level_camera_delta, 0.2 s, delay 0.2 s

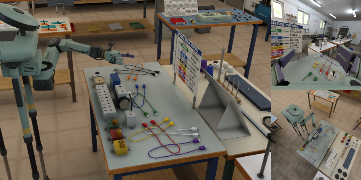R -29 737 1703, 86 -3 -51, -51 -13 -85, 120. Base. Camera 1060, 1 49 87, 100 -1 0

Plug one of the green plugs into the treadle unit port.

R488570637493454526501
